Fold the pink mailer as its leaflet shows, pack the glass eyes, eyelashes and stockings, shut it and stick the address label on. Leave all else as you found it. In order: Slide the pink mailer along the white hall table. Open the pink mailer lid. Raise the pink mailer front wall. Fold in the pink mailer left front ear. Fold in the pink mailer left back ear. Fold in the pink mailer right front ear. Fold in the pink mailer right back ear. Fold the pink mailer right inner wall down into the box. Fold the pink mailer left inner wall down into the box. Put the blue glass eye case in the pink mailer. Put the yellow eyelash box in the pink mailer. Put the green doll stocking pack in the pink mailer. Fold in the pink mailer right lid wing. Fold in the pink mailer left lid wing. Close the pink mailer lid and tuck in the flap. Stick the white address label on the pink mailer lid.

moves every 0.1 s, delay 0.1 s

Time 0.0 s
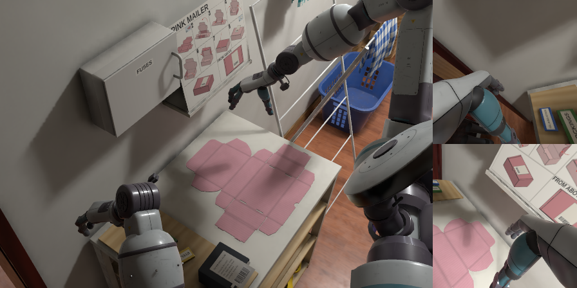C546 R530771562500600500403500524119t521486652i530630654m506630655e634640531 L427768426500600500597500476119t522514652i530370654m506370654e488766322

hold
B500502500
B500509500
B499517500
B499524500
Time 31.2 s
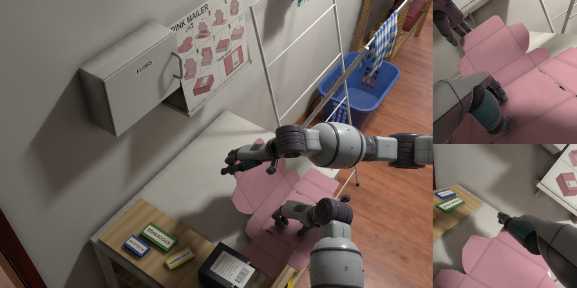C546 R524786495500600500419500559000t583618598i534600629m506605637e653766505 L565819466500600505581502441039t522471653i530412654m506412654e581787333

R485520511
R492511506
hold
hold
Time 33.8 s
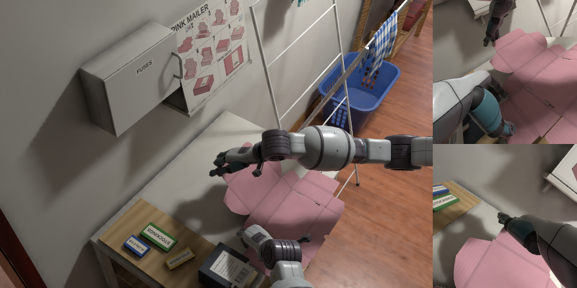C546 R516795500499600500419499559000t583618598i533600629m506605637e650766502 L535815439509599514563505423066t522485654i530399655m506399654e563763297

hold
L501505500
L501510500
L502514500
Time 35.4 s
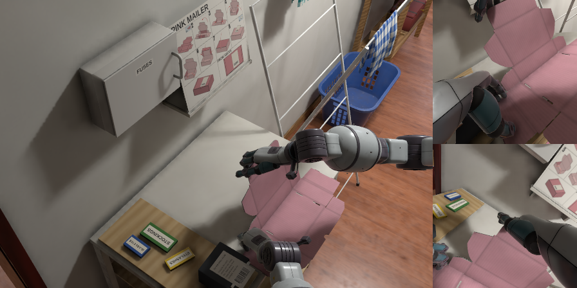C546 R539778484496600501419496559000t583618598i533601630m506605637e662769506 L535819439509599512563503423065t522484653i530399655m506399654e564764298

R529493478501500500500
R529499478501500500500
R529502477501500501500e519507498 Lm501499501
R529504477501500501500i499500501
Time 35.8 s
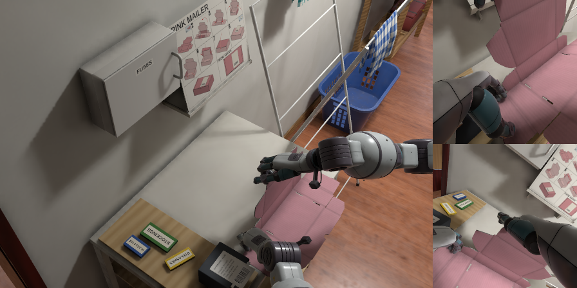C546 R552775475494600503419493559000t583618598i534601630m506605637e669773504 L535819439509599512563503423065t522485653i530399655m506399654e564764298

R529507477501499500500
R526511477i499499500 Lt498502501
R523516478
R519521479498500497500e515509491
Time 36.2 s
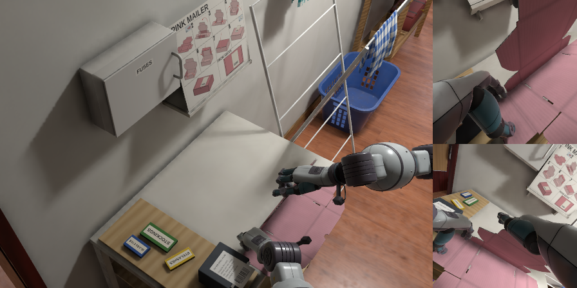C546 R565778464492600505419491558000t583618598i533601630m506605637e679776502 L535819439509599512563504423065t522485653i530399655m506399654e564764298

R515525481497500496500e512508491
R507529487497500495500e508508491 Lt498503501
R500534492496500493500e505507491
R491534498495500492500i501500500e498505492 Lt498504500m500499500
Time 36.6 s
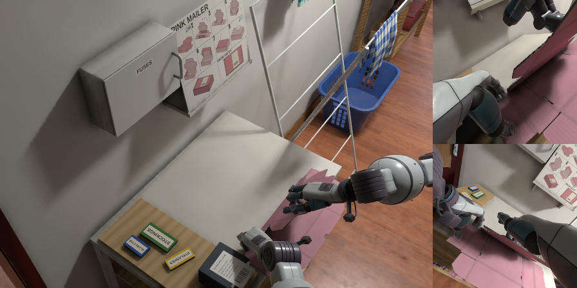C546 R573788456496600502419496559000t583618598i533600630m506605637e685780498 L535819439509599512564503423065t522484653i530399655m506399655e564764298

R485533503494500492500e493503493
R480531508493500492500e489502495
R477527513494500493500m501499500e486500497
R479523514495500494500e487499499
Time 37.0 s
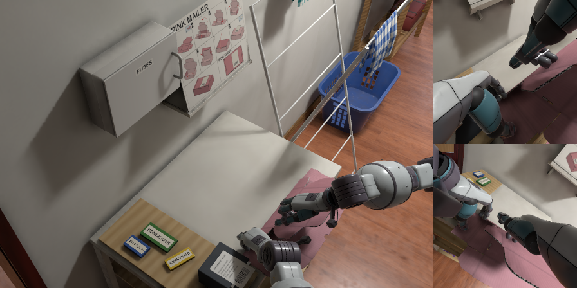C546 R568802457509599493419511558000t583618598i533600630m506605637e682782495 L535819440509599512563503423065t521485653i530399655m506399654e564764298

R482519512496500496500e490499499
R488517508498500498500e495500499 Lm499498501
R495515504m500501502 Lt498504500
R498513501m500502503
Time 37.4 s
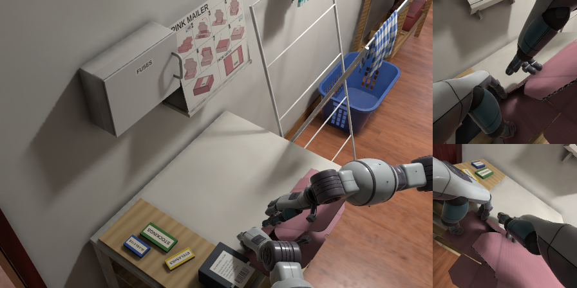C546 R560810461515598488420519557000t583618598i533600630m507603635e677781495 L535819440509599512563503423065t521485653i530399655m506399654e564764298

R500513500499500499500m499504505 Lm500498501
hold
Rm499506506 Lt499505501
Rm500507506
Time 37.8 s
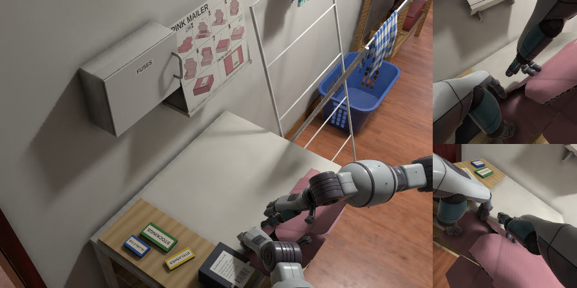C546 R560811462514598489420518557000t583618598i533600630m507601634e677781494 L536819440509599512563504423065t521484653i530399655m506399654e564764298

Rm500508507
Rm500509507
Rm500509508 Lt499506501
Rm500508507
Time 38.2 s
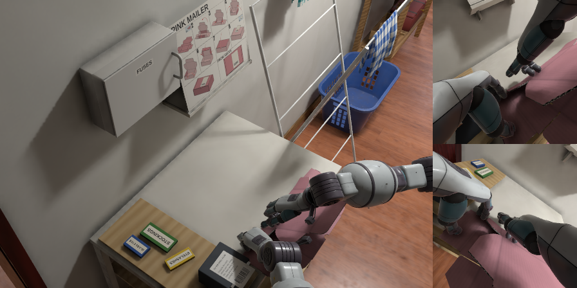C546 R560812462514598490420517558000t583618598i533600630m507604636e677782494 L535819439509599512563503423065t521484653i530399655m506399654e564764298

hold
R500509500
Lt499507500
Rm499509505 Lm500499501
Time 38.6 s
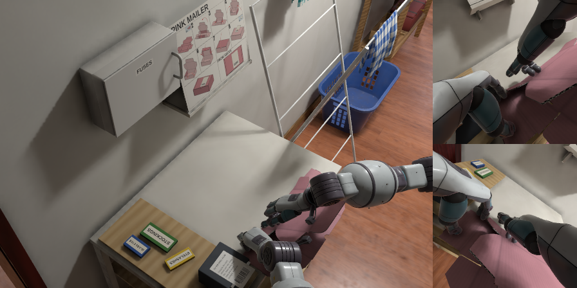C546 R560812462514599490420517558000t583618598i533600630m507604638e678782494 L535819439509599512563503423065t521484654i530399655m506398655e564764298

hold
Rm499510505
hold
Rm500511505 Lt500507500
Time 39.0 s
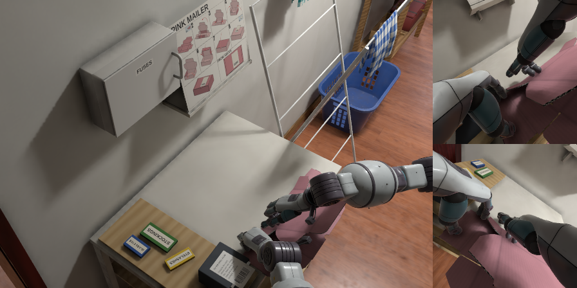C546 R560812462514599490420517558000t583618598i533600630m507604638e677782494 L535819440509599512563504423065t521485653i530399655m506399655e564764298

Rm500511504 Lm500498500
hold
hold
Rm500512504
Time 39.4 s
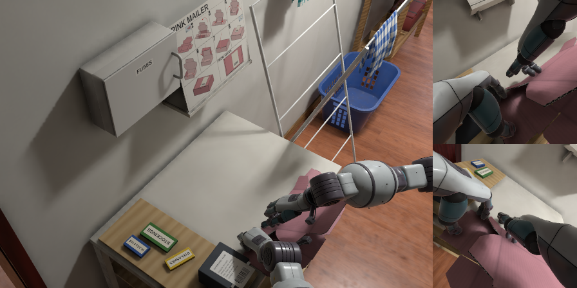C546 R560812462514598489420517558000t583618598i533600630m507604638e678782494 L535819440509599512563504423065t521485653i530399655m506399655e564764298

hold
hold
Rm500512504 Lt500508500
hold
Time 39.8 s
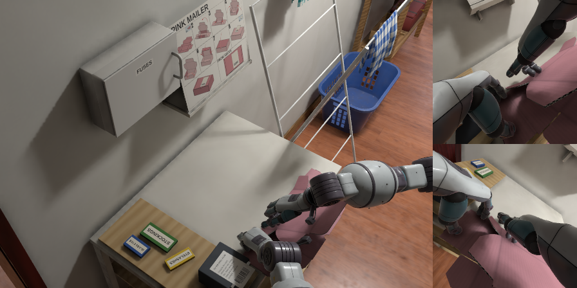C546 R560812462514598489420517558000t583618598i533600630m507604638e678782494 L535819440509599512563503423065t521485653i530399655m506399654e564764298

Rm500513504
hold
Rm500513503
hold
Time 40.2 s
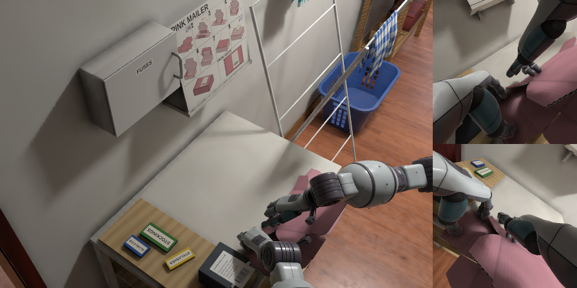C546 R560812462514598489420518558000t583618598i533600630m507605638e678782494 L535819440509599512563504423066t521485653i530399655m506399654e564764298

R500506500
R501505500499501499500m500498501 Lm500497501
Rm500496501
Rm499494501
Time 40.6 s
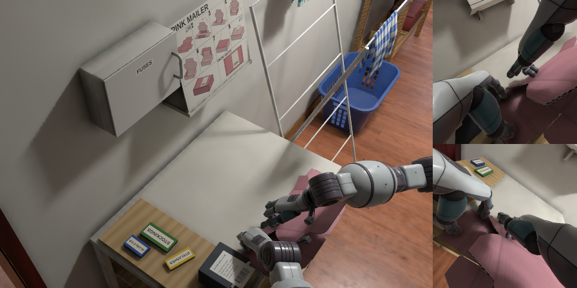C546 R560813462514598489421518558000t583618598i533600630m507617639e678782494 L535819440509599512563503423066t521486653i530399655m506399654e564764298

Rm499492500 Lt499506501
Rm499491500 Lm500497501
Rm500491499 Lt500505501
Rm500492499 Lt500505501
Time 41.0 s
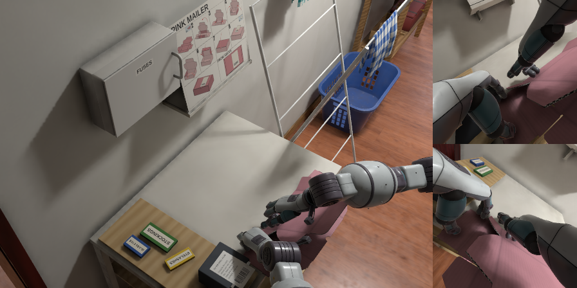C546 R560813462514598489421518558000t583618598i533600630m506611639e678782494 L535819440509599512563503422068t521487653i530399655m506399654e564764298

R500504499m500493499 Lt501498500i500502500m499501500
Rm500495499 Lt501493500i500504500m499503500
Lt501492499i500505499m500504499
Rm501498500 Lt501493500i500502500
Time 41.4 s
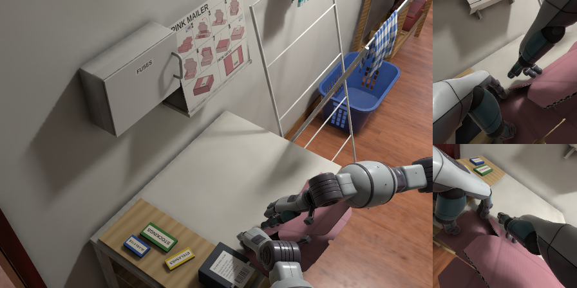C546 R560814462515598488421519558000t583618598i533600630m506604638e678782494 L535819440510599511563503422068t521487653i530401655m506397655e564764299

Rm501498500
L500515499
Rm501499500 Lt501494500
Lt500496500i500499500m500503500
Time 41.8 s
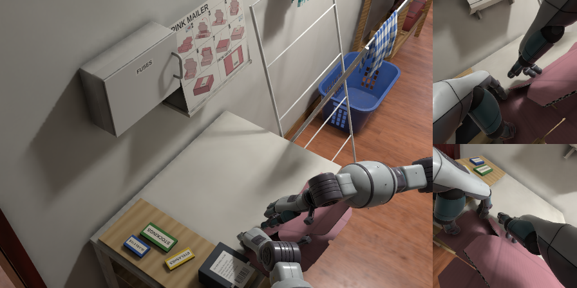C546 R560814462515598488421519558000t583618598i533600630m507604637e678782494 L535819439510599511563503422067t521487653i530403655m506397655e564764298

Lt500497500i500498500
hold
Rm500500501 Lt500498501i500498500m500502500
R501503498499501499500
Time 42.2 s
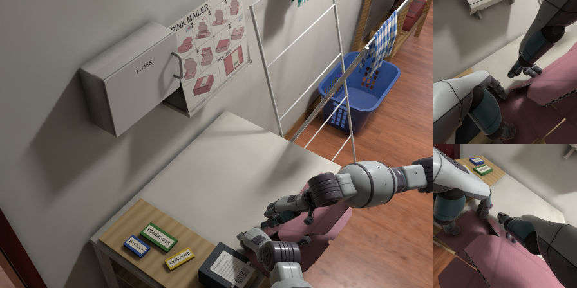C546 R560814462515598488421519558000t583618598i533600630m507604637e678782494 L535819440510599512563503422068t521488653i530401655m506397655e564764298

R502503497499502499500
R503503496500502499500 Lt500497500
R503503496500502499500m500499501 Lt501495500i500502500m500503500
R503503496500502499500 Lt501494500
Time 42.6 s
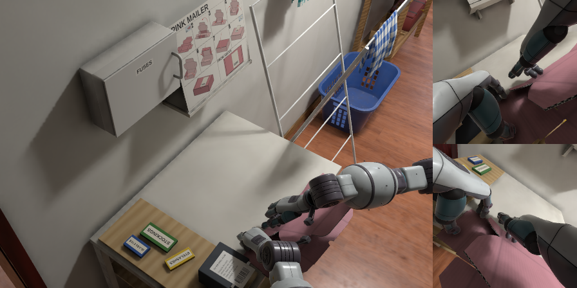C546 R561814461515598488423519561000t583618598i533600630m507605637e678783493 L535819440510599511563503422068t521488653i530400655m506398655e564764298

R503503496499503499500
R503503496499503499500 Lt501496501
R503503496500502499500 Li500499500m499502500
R502503497 Lt501498501
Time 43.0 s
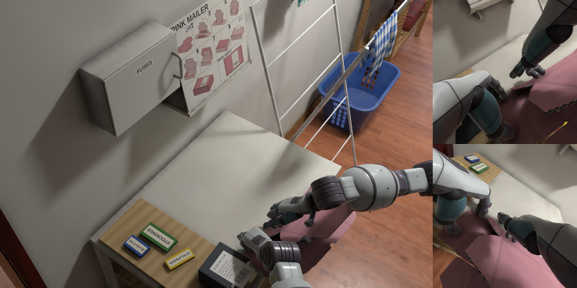C546 R562813460514598487425519564000t583618598i533600630m507606637e679784492 L535819439510599511563503422067t521487653i530402655m506398655e564764298

R501503498499501500500 Lt501498500i500498500
hold
R500503499499500499500
hold
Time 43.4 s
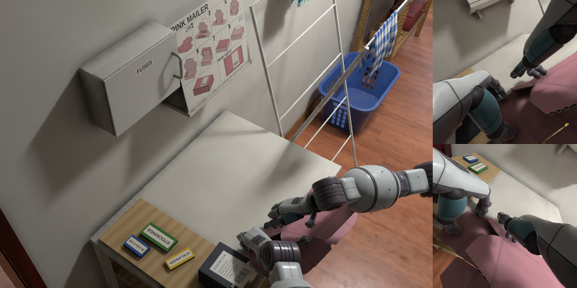C546 R563813460513598487426519565000t583618598i533600630m507606637e679784491 L535819439510599511563502422068t521488653i530400655m506398655e564764299

hold
Lt501497501
R500504499
hold
Li500501500
Lt501496501
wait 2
R502503497499501499500 Lt501496500
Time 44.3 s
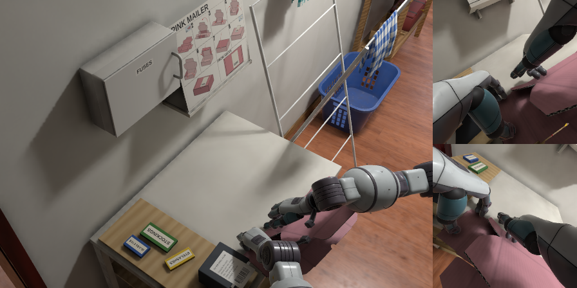C546 R563814460514598487426519565000t583618598i533600630m507605637e679784491 L535819439510599511563502422068t521487653i530401655m506398655e564764299

R504503495499503499500 Li500501500m500502500
R505503494500505499500m499499501 Lt501495500
R504503494500504499500 Lt501496501
R502503496499502499500 Lt501497501i500499500
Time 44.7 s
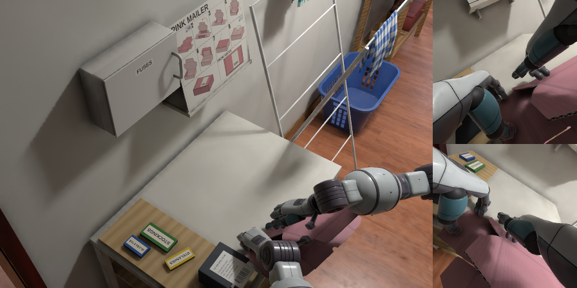C546 R564813458513598487430519568000t583618598i533600630m506605637e679785489 L535819439510599511563502422067t521488653i530402655m506398655e564764299

hold
Rm501498501 Lt501498500
Li500499500
R500501499500500500500
R502495497501500501500m501499501
